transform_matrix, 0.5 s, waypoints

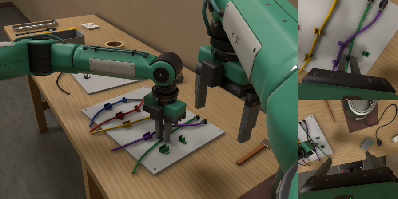R 638 -54 234, 0 0 -100, 0 -100 0, 110. L 667 184 20, -1 0 -100, 39 -92 0, 15. Camera 312 -378 527, 41 76 -50, 88 -48 1
right matrix: 1.000 -0.001 -0.002 0.638 -0.001 -1.000 -0.001 -0.054 -0.002 0.001 -1.000 0.234; gripper: 0.110
left matrix: 0.921 0.390 -0.007 0.667 0.390 -0.921 -0.002 0.184 -0.007 -0.001 -1.000 0.020; gripper: 0.015

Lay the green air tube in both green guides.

right matrix: 1.000 -0.001 -0.001 0.638 -0.001 -1.000 -0.001 -0.054 -0.001 0.001 -1.000 0.234
left matrix: 0.921 0.390 -0.007 0.666 0.390 -0.921 -0.002 0.184 -0.007 -0.001 -1.000 0.021; gripper: 0.000
